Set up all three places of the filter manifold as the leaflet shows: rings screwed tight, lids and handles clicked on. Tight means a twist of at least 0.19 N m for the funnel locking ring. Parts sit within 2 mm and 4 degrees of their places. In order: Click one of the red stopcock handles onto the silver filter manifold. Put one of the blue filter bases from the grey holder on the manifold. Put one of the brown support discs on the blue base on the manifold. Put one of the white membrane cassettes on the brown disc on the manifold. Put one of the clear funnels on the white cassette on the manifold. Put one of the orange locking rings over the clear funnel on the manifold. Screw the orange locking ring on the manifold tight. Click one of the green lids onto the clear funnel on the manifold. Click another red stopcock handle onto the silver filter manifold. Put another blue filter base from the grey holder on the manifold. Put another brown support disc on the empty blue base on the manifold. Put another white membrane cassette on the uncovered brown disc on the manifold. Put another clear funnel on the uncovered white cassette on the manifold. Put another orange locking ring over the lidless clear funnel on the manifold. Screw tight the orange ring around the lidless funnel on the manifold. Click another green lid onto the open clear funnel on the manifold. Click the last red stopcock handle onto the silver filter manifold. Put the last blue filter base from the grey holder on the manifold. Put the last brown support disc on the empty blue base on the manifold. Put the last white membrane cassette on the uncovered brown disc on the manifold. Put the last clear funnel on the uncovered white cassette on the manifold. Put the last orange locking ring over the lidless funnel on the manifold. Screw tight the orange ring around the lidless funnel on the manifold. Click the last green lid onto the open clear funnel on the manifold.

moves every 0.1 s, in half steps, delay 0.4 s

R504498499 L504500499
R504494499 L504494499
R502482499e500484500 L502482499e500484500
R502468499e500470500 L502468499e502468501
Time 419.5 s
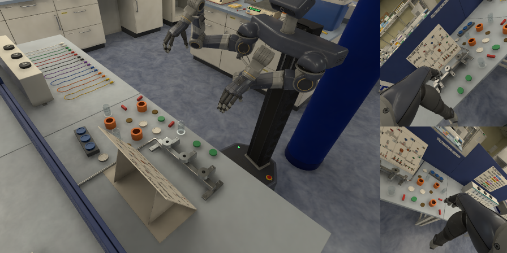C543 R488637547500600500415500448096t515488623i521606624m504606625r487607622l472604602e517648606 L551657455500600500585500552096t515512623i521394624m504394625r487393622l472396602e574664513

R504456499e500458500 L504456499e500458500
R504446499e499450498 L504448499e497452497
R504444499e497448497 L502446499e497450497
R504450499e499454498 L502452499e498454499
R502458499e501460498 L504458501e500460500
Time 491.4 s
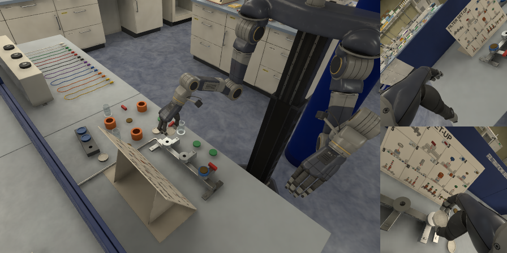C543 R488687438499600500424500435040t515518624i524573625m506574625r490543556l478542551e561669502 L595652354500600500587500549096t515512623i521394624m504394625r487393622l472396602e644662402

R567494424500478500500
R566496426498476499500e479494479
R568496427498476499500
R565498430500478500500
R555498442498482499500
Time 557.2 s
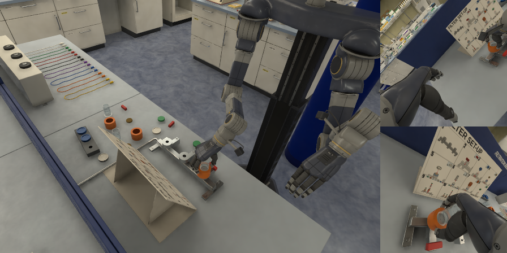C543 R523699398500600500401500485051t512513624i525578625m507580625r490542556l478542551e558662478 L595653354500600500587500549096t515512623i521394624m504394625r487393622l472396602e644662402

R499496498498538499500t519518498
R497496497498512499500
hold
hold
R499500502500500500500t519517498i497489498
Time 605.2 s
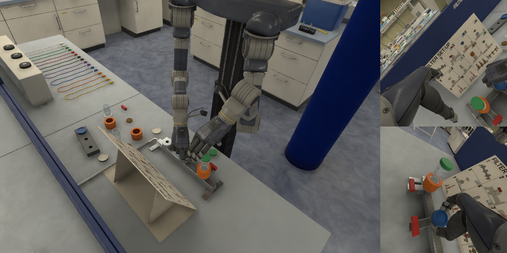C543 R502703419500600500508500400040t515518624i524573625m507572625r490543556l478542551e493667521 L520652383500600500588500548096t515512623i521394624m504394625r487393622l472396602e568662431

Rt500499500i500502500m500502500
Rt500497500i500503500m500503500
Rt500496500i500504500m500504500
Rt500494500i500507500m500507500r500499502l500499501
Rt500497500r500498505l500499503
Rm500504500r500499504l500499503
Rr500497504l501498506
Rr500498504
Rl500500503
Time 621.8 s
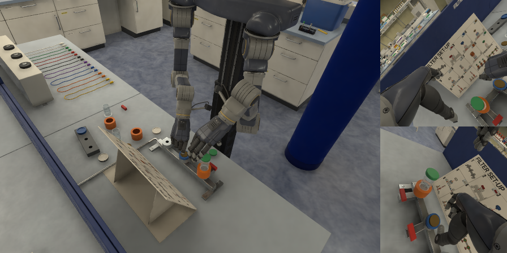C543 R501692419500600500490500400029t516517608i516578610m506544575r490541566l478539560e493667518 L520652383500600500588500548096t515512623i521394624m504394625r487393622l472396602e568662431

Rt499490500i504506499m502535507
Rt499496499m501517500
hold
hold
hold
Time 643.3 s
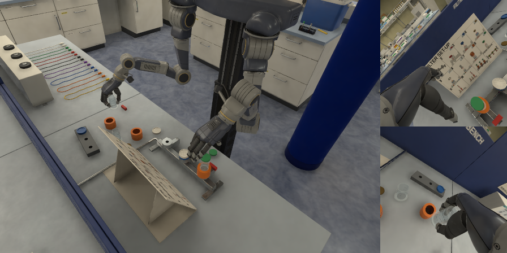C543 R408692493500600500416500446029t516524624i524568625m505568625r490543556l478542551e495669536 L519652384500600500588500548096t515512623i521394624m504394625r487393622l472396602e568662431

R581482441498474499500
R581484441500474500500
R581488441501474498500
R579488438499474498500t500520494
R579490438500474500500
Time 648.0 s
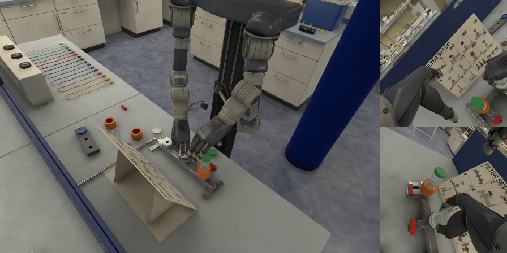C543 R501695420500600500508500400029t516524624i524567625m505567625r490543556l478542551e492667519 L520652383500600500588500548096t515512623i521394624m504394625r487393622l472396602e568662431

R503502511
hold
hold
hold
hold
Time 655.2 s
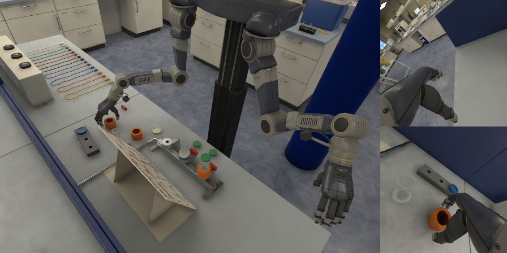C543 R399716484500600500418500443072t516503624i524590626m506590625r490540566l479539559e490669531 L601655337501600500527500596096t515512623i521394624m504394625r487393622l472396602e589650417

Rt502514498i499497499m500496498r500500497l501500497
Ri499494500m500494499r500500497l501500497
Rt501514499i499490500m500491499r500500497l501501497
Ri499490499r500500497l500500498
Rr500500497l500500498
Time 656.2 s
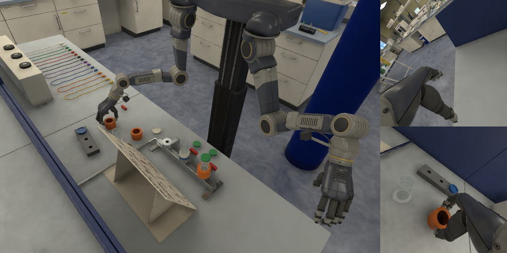C543 R399716484500600500418500443052t516513625i524579625m506579625r490540560l479539555e490669531 L601655337501600500527500596096t515512623i521394624m504394625r487393622l472396602e589650417

R501488502500498500500i499493499r499501499l500501499
R502470501500494500500
R507442496500488500500
R517416491500478500500r500501499
R533406481498470499500
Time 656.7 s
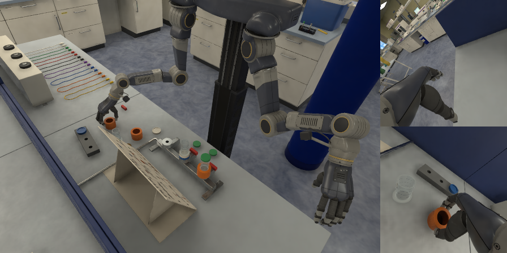C543 R399716484500600500418500443052t515513624i524579626m506579625r491541557l479540552e490669531 L601655337501600500527500596096t515512623i521394624m504394625r487393622l472396602e589650417

R548410473498468499500
R561420464501470498500
R572432457501470498500
R577442452501468498500
R582452450501468498500
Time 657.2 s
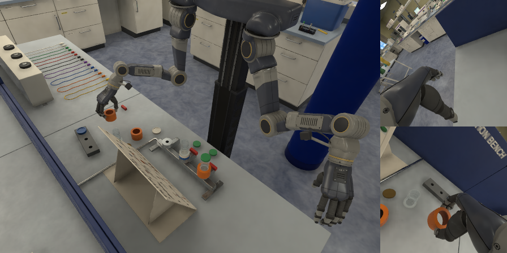C543 R405696481499600500430499429051t515513624i524579626m506579625r490542556l478541551e489669530 L601655337501600500527500596096t515512623i521394624m504394625r487393622l472396602e589650417

R584460450500468500500
R587464449498470499500
R589470448499470498500
R589474448501468498500
R590478446501468498500
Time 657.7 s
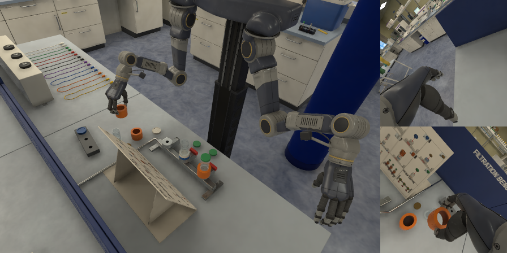C543 R428679466499600500457500410051t515513624i524579626m506579625r490542556l478541551e488669529 L601655337501600500527500596096t515512623i521394624m504394625r487393622l472396602e589650417

R590480446498470499500e501496477
R590484446498470499500
R592486446498470499500t502516498r500501499l500501500
R592488446500470500500
R589490448501468498500
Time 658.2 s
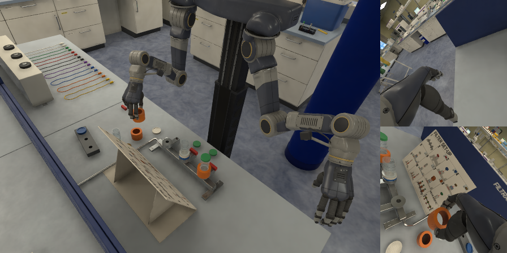C543 R450672452500600501482501402051t515513624i524579626m506579625r490542556l478541551e488668527 L601655337501600500527500596096t515512623i521394624m504394625r487393622l472396602e589650417

R589492448499468498500
R590494446498470499500
R592494446498470499500
R592494446498470499500
R581496454500474500500
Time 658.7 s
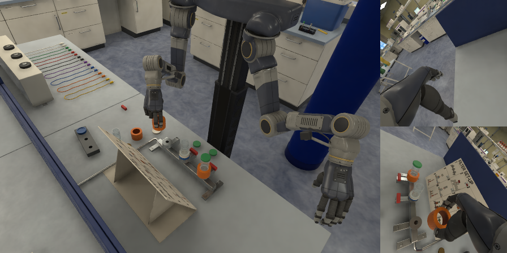C543 R475669436500600501512501401051t516513625i524580626m506579625r490543556l478542551e487667519 L601655337501600500527500596096t515512623i521394624m504394625r487393622l472396602e589650417

R561496464500480500500
R538498478498486499500
R514498494
hold
hold
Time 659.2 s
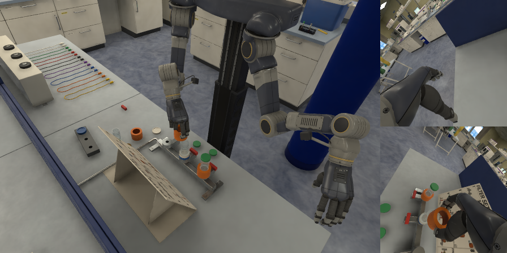C543 R499668421499600501538501407051t516513625i524580626m506579625r490543556l478542551e487663507 L601655337501600500527500596096t515512623i521394624m504394625r487393622l472396602e589650418

hold
R499504504
R497512503
R497532503504500501500
R499548502511500503500
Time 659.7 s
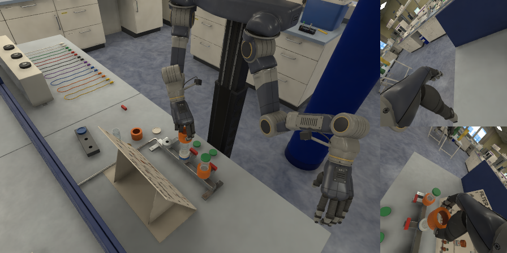C543 R502668419500600500542500409051t516513625i524580626m506579625r490543556l478542551e488661504 L600655337501600500527500596096t515512623i521394624m504394625r487393622l472396602e589650418

R502552499517500507500t500515498
R503544497518500510500
R502530499513500506500
R502516501
R499508504
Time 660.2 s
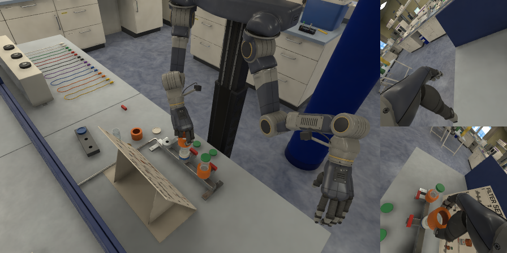C543 R502677419498600506542507409051t516513625i524580626m506579625r490543556l478542551e488662506 L601655337501600500527500596096t515512623i521394624m504394625r487393622l472396602e589650418

R498504506
R498500506
R498500506
R498500506
R498500508
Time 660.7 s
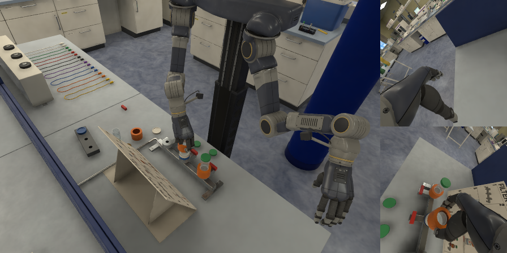C543 R502683419494599514541515410051t516513624i524580626m506579625r490543556l478542551e488661504 L601655337501600500527500596096t515512623i521394624m504394625r487393622l472396602e589650418

R498502508
R500504506
R501504502
R502504501
R502504501
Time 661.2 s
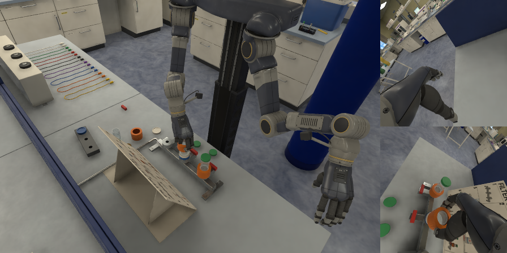C543 R501684420494599514541515410051t516513624i524580626m506579625r490543556l478542551e488661505 L601655337501600500527500596096t515512623i521394624m504394625r487393622l472396602e589650418

R502504501
hold
hold
hold
R499504504490500497500
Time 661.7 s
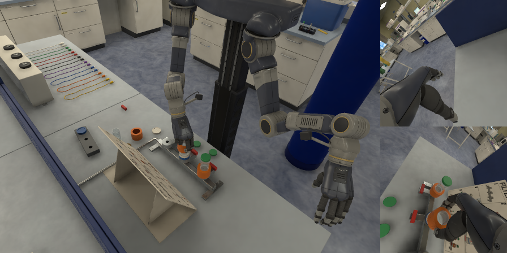C543 R502685419494599514541515410051t516513624i524580626m506579625r490543556l478542551e488662505 L601655337501600500527500596096t515512623i521394624m504394625r487393622l472396602e589650418

R498512506483500493500
R498518506481500492500
R498518506483500493500
R499522504491500495500
R499526502
R501528502
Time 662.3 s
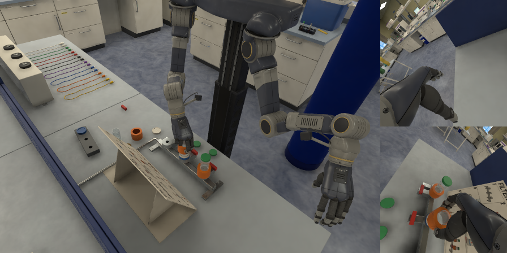C543 R502687419497600508542509410051t516513624i524580626m506579625r490543556l478542551e488664509 L601655337501600500527500596096t515512623i521394624m504394625r487393622l472396602e589650418

R501528502
R501522502
R501514502
R499510502
R499506502
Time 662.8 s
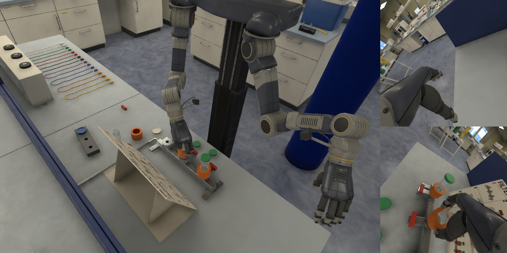C543 R502694419500600501542500409051t516513624i524580626m506579625r490543556l478542551e489666515 L601655337501600500527500596096t515512623i521394624m504394625r487393622l472396602e589650417

R499502502
hold
hold
hold
R497502503500542500500
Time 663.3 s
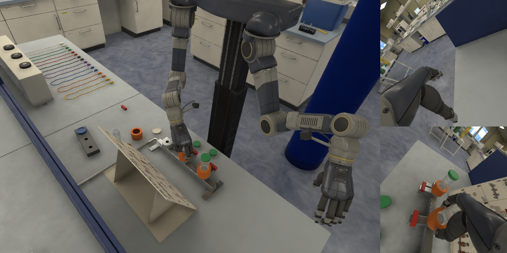C543 R502698419500600500542500409052t516513624i524579625m506579625r490543556l478542551e489666516 L601655337501600500527500596096t515512623i521394624m504394625r487393622l472396602e589650418

R497504503499582502500
R497504503499596502500
R497502503500598500500
R497504503500600500500
R496504505499600502500
R496502505499602502500
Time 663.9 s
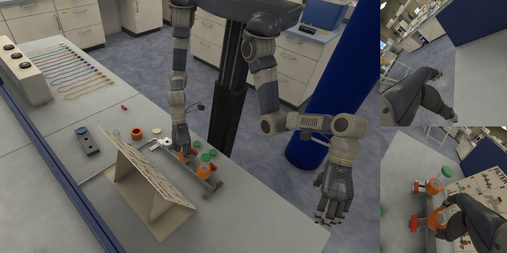C543 R502698419500600500504500400051t516513624i524579625m506579625r490543556l478542551e492667520 L601655337501600500527500596096t515512623i521394624m504394625r487393622l472396602e589650417

R496502505501604502500e544470432
R496502505501604502500
R498502506500602500500
R498502506500602500500
R498502506502600501500
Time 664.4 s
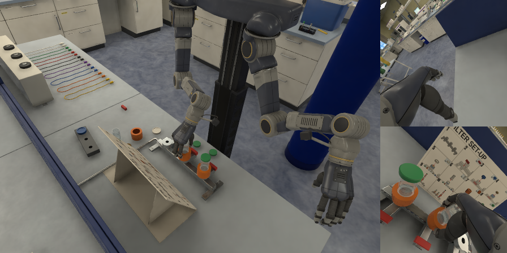C543 R502698419501600500429500430051t515512624i524579625m506579625r490543556l478542551e498665512 L601655337501600500527500596096t515512623i521394624m504394625r487393622l472396602e589650417

R500500508501568502500
R500500508501528502500
hold
hold
R501498504500500500500
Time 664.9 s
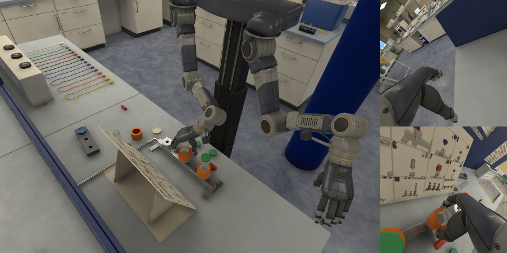C543 R502698419501600499402501518052t515512624i524579625m506578625r490543556l478542551e510651491 L601655337501600500527500596096t515512623i521394624m504394625r487393622l472396602e589650418

hold
hold
hold
hold
hold
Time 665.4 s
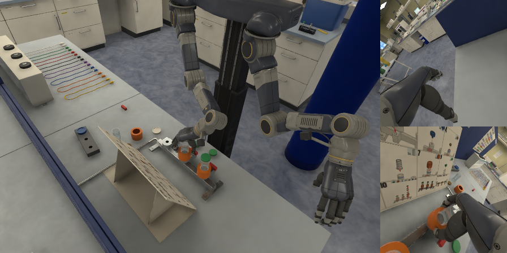C543 R502698420500600500404500530052t516512624i524579625m506579625r490543556l478542551e511649489 L601655337501600500527500596096t515512623i521394624m504394625r487393622l472396602e589650418

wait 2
Rt500513499i499495500m500495499
Rt500505500i500498500m500498500
Rt500499500i500501500m500501500
Rt500498500i500502500m500502500
Rt500497500i500503500m500503500
Rt500496500i500504500m500504500
Ri500504500m500504500r500499502l500500502
R499498502t500499500r500498506l501498505
R499498502500496500500r500499505l501496505
R498500501500462500500t499501500r500497504l501498505
R497502503501422498500r500498504l500500503
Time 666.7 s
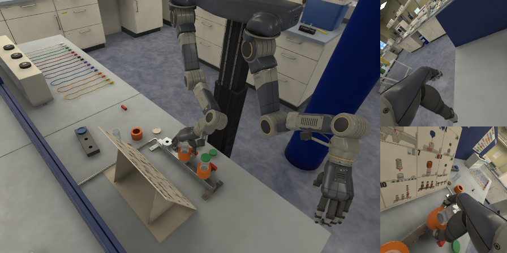C543 R502698420500600500405500530061t516508624i524584626m506583626r490543556l478542551e511648488 L601655337501600500527500596096t515512623i521394624m504394625r487393622l472396602e589650418

R498502506501404498500l500500503
R499500504498400499500
R499498502498400499500r500501501
R502498501500400500500r500501501
R502500501500400500500r500501501
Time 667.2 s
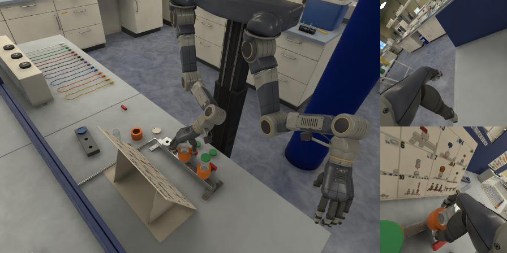C543 R502698419501600501402501481062t515508624i524585626m506585626r490539564l478539558e505658500 L601655337500600500527500596096t515512623i521394624m504394625r487393622l472396602e589650418

R501500502500400500500r500500501
R501498502498400499500
R501498502498402499500
R499500502498404499500
R499500502501406498500
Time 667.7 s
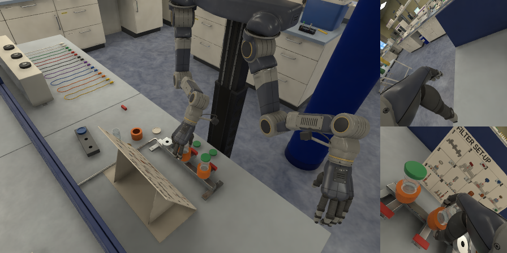C543 R502698419500600501450501413062t515508624i524585626m506585626r490540565l478539560e497666515 L601655337501600500527500596096t515512623i521394624m504394625r487393622l472396602e589650418

R499498502501404498500
R499498502501400498500
R499498502501398498500
R501498502501398498500
R501498504501400498500
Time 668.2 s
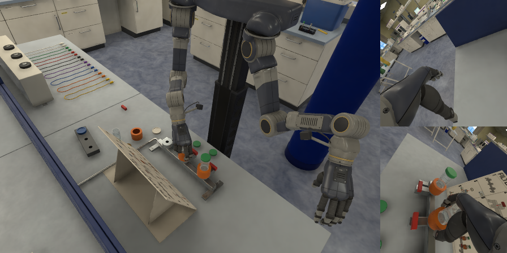C543 R502698419499600501539501408062t515508624i524585626m506585626r490540566l478539560e491667518 L601655337501600500527500596096t515512623i521394624m504394625r487393622l472396602e589650418

R499498504501402498500
R499496504501430498500
R499496504500470500500
hold
hold
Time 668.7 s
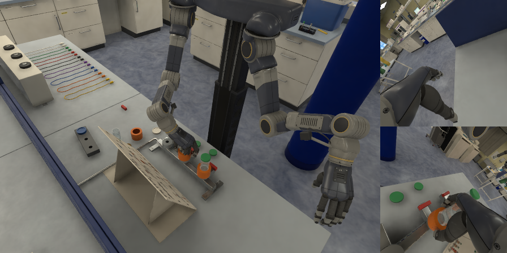C543 R502698419500600500599500488062t515508624i524585626m506585626r490540566l478539560e480654494 L601655337501600500527500596096t515512623i521394624m504394625r487393622l472396602e589650418

hold
hold
Rt500502500i499499500m500498500
Rt500510500i499491500m500490500
Rt500512500i500489500m500488500
